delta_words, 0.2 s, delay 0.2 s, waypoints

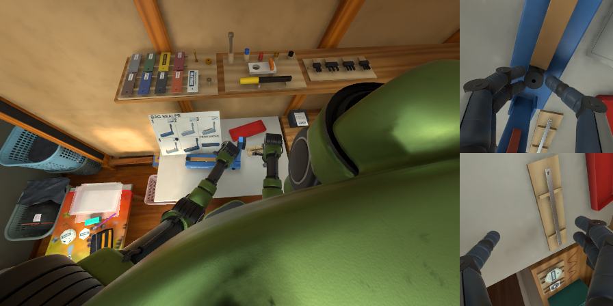R 216 884 375, 6 92 40, 3 -40 92, 102, tips 0 -60 145, 12 59 146, -12 59 146. L -11 904 365, 2 100 -7, -22 7 97, 26, tips 0 21 145, 12 -22 147, -12 -21 147. Base. Head -27 66. Camera 997, 0 91 41, 100 0 0

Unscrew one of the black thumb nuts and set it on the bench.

R right 0t500500500i500500500m500500500 L left 20 near 20 tipaway 2 cw 7 tipright 5 open 3t500502500i500499500m500499500 B500500500 E501499
